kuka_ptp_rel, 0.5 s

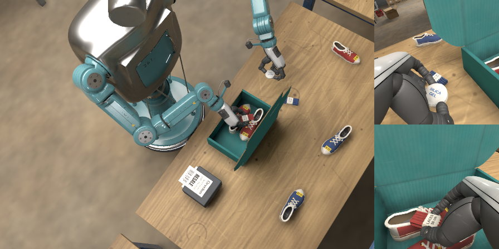R joints 44 8 -68 95 -11 -81 123, 532 40 862, 41 50 -76, 77 -63 0, 13, tips 17 26 124, 16 64 125, 7 45 63. L joints 89 65 -107 108 53 -28 73, 518 240 898, 0 -42 -91, -100 0 0, 21, tips 17 -22 107, 17 -71 108, 6 -45 62. Torso joints 308. Base. Camera 799 -419 2398, -28 19 -94, 80 59 -12

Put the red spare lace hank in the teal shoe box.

R: GRIP(13.9)
R: SET_thumb({thumb_x 0.1, thumb_y -6.7, thumb_z 1.0})
R: SET_index({index_x -0.7, index_y 6.7, index_z 1.0})
L: GRIP(6.1)
